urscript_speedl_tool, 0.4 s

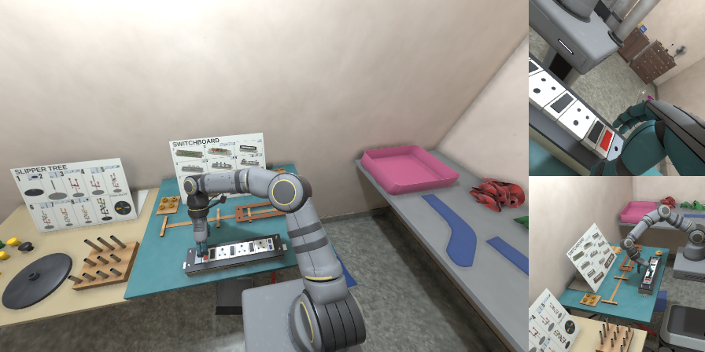R -201 600 281, -2 100 0, 5 0 -100, 55, tips 13 6 105, 18 73 105, 3 73 105. Base. Head -10 44. Camera 695, 0 69 72, 100 0 0

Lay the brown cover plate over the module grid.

speedl(in_tool([0.000, 0.000, 0.000, 0.00, 0.00, 0.00]), a=5)
rq_move(69)
set_thumb([0.000, -0.014, 0.000])
set_index([-0.001, 0.019, -0.003])
set_middle([0.000, 0.008, -0.001])
set_base([0.000, 0.000, 0.000])
set_head([0.00, 0.00])
